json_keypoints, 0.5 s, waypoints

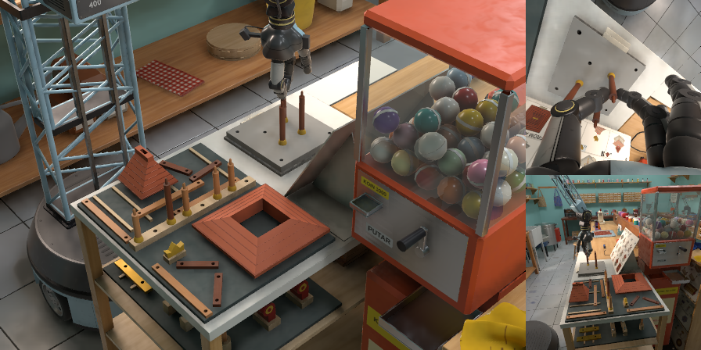R 632 160 979, -3 5 -100, -48 88 6, 7, tips 0 -18 175, 30 95 176, 0 13 177, -30 95 176. Camera 1872 -1013 2041, -59 52 -62, 68 74 -2
{"arm": {"points": [635.3, 153.9, 1098.3, 638.1, 148.5, 977.7, 625.1, 172.5, 979.4], "thumb": [0.0, -17.5, 175.0], "index": [30.3, 94.7, 176.4], "middle": [0.0, 13.1, 177.4], "ring": [-30.3, 94.7, 176.4]}}

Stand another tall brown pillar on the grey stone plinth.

{"arm": {"points": [635.6, 154.0, 1095.1, 640.1, 145.4, 974.3, 623.7, 175.7, 976.4], "thumb": [0.0, -22.2, 175.2], "index": [30.3, 95.4, 176.3], "middle": [0.0, 17.4, 177.1], "ring": [-30.3, 95.4, 176.3]}}
